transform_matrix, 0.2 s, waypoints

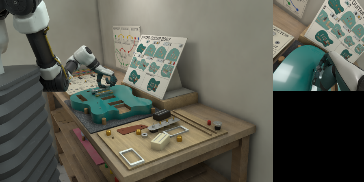R 521 -306 907, 0 0 -100, 35 -94 0, 11, tips 19 29 106, 18 66 107, 6 45 69, -10 42 62, -22 40 56. Base. Camera -728 -536 1272, 95 6 -30, 4 -100 -7
matrix: 0.935 0.354 -0.001 0.521 0.354 -0.935 -0.001 -0.306 -0.001 0.001 -1.000 0.907; gripper: 0.011; thumb: 0.019 0.029 0.106; index: 0.018 0.066 0.107; middle: 0.006 0.045 0.069; ring: -0.010 0.042 0.062; little: -0.022 0.040 0.056
base: 0.000 0.000 0.000

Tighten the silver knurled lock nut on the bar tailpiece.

matrix: 0.935 0.354 -0.001 0.521 0.354 -0.935 -0.001 -0.306 -0.001 0.000 -1.000 0.907; gripper: 0.013; thumb: 0.011 0.028 0.106; index: 0.024 0.066 0.107; middle: 0.006 0.045 0.068; little: -0.021 0.040 0.056
